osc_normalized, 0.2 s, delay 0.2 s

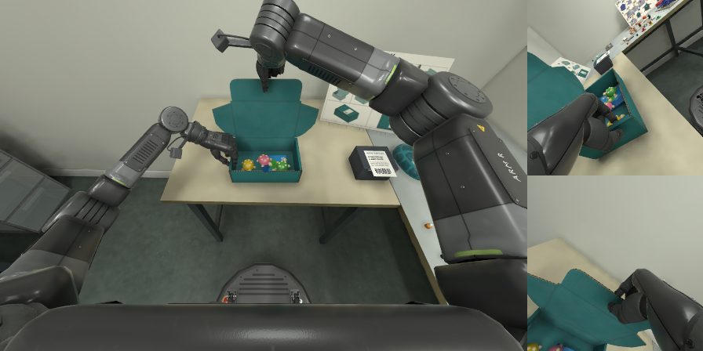R 607 -3 279, 18 -1 -98, 98 0 18, 0, tips 16 41 123, 17 53 125, 7 45 63, -10 42 56, -22 42 51. L 487 116 68, 1 -17 -98, -4 98 -17, 0, tips 15 -37 123, 17 -55 125, 7 -45 63, -10 -41 57, -22 -41 51. Base. Head 0 52. Camera 94 1 556, 57 0 -82, 0 -100 0

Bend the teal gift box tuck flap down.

[-0.029, 0.002, -0.007, 0.003, -0.152, -0.001, 1.00, 0.000, 0.000, 0.000, 0.000, 0.000, 0.000, 0.000, 0.000, 0.000, 0.000, 0.000, 0.000, 0.000, 0.000, 0.000, 0.000, 0.000, 0.000, 0.000, 0.000, 0.000, 1.00, 0.000, 0.000, 0.000, 0.000, 0.000, 0.000, 0.000, 0.000, 0.000, 0.000, 0.000, 0.000, 0.000, 0.000, 0.000, 0.000, 0.000, 0.000, 0.000, 0.000]
